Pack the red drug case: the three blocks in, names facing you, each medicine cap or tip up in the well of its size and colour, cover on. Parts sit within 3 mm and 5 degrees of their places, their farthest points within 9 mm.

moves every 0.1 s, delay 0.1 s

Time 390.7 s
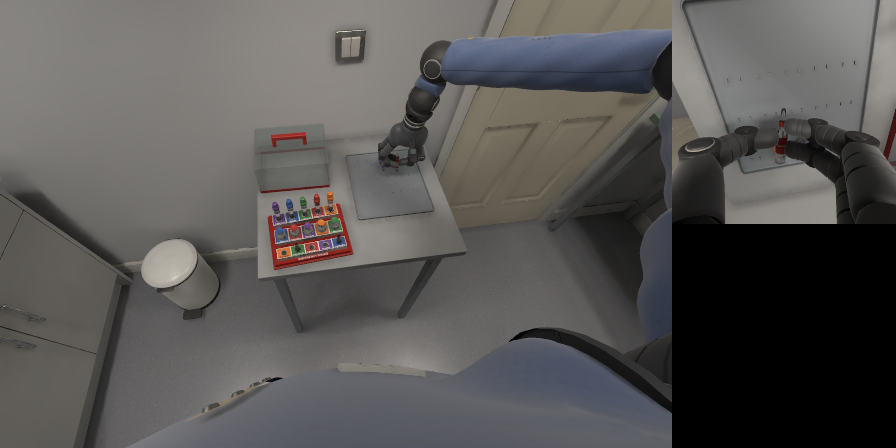C558 R546690432489599512401488510005t500482659i515509660m485512661e636564360 E492557

R475490470509530516500
R476490470509529517500
R476490470508528519500e527517471
R475490470508528521500
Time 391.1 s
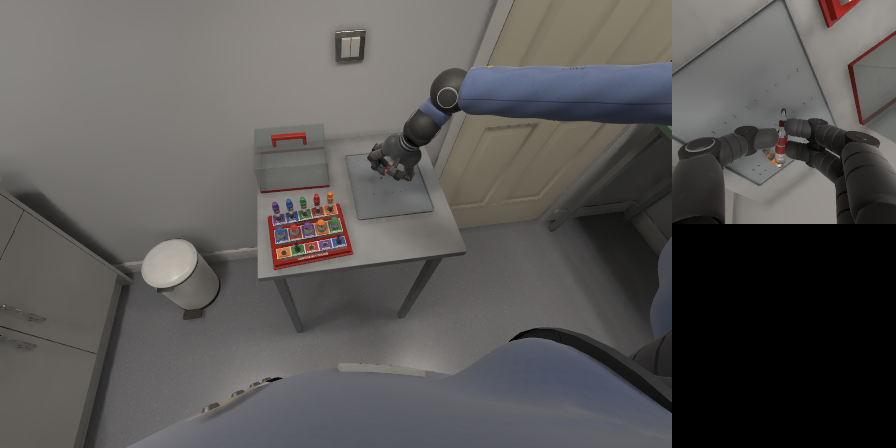C558 R536685420478592533420464547005t500482659i515509660m485512661e649571348 E492557

R475492470507527522500
R475493470507525523500
R475492471506524525500e518526471
R477492472505521525500
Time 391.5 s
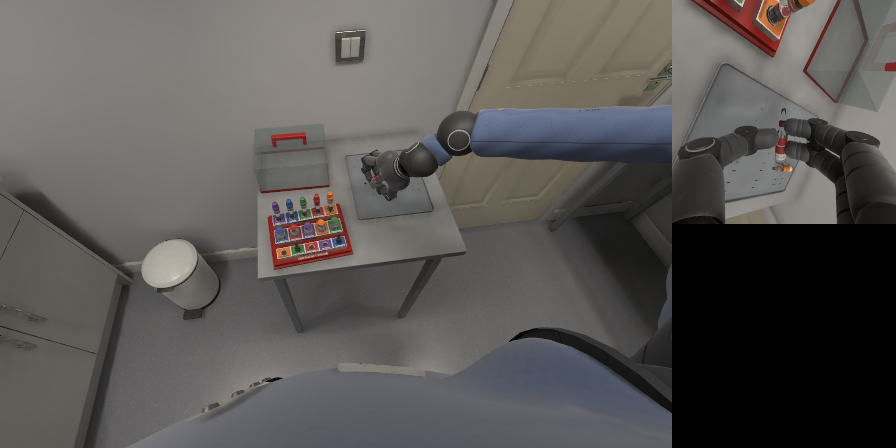C557 R525682408469579553458439567005t500482659i515509660m485512661e657580338 E492557

R479493475505519523500
R480494477505516522500
R481495478504514522500
R482495479504513522500e498536481
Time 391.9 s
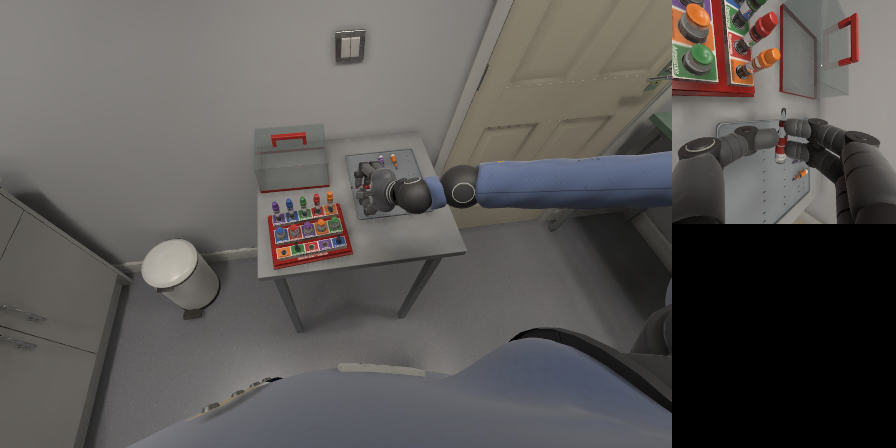C557 R516678398462564567501428570005t500482659i515509660m485512661e660592329 E492557

R482495479504513523500
R481495478504513524500
R480496477504513526500
R478496474504513529500e475559480
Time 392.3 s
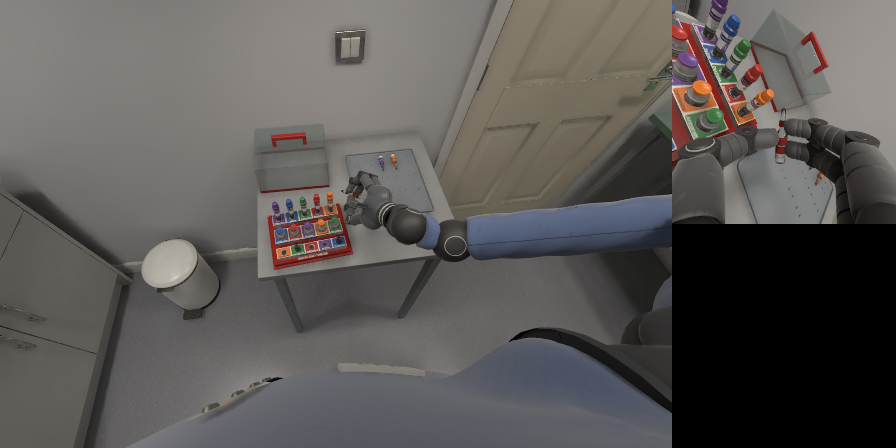C557 R510676390458551575533432565005t500482659i515509660m485512661e657609322 E492557

R476496472504512532500e470561477
R475496471504511533500e469559475
R474497470504510534500e467556474
R472497469504508533500e466552474
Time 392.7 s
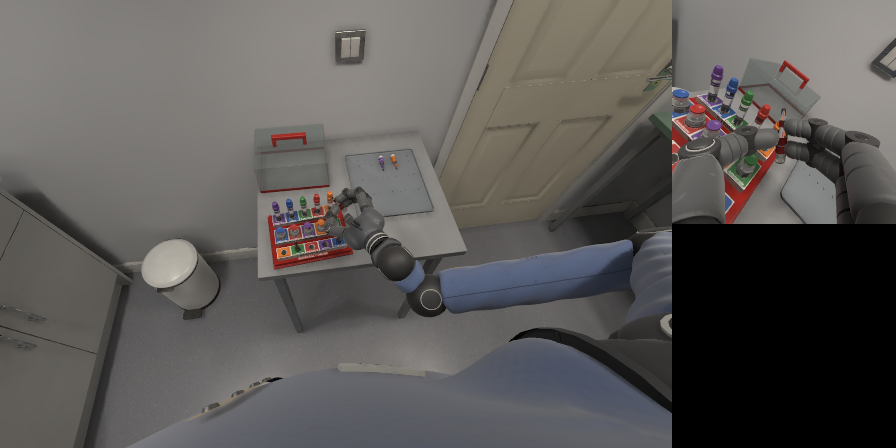C557 R500674380454530583569454555005t500482659i515509660m485512661e647632314 E492557

R469500466503506531500e464549474
R467509463503503524500e462546474
R468517465503502517500e465541472
R479524477502501508500e480531467
